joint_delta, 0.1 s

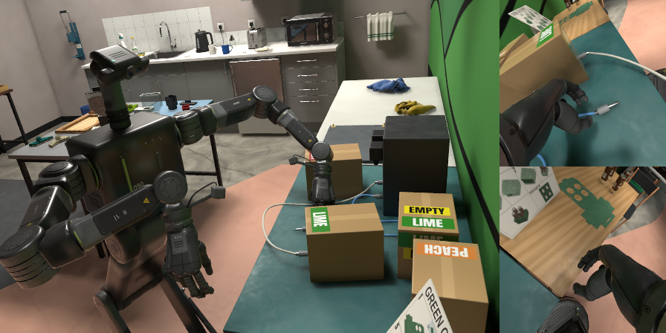R joints 87 41 -75 105 69 -104 118, 486 -175 255, -2 34 -94, 55 -78 -30, 32, tips 15 23 124, 24 71 125, 7 70 125, -10 40 66, -21 39 59. L joints 97 81 -127 90 -41 45 109, 371 414 55, -11 -13 -99, -62 78 -3, 32, tips 15 -23 124, 24 -70 126, 6 -70 125, -10 -40 66, -22 -39 59. Torso joints 372. Base. Camera 1105 -634 857, -63 65 -42, 75 64 -13

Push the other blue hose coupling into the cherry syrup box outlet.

R500500500500500500500499t500500500i500500500m500500500r500500500l500500500 L494500499503505498495499t500498500i499501500m500500500r500500500l500500499 B500500500
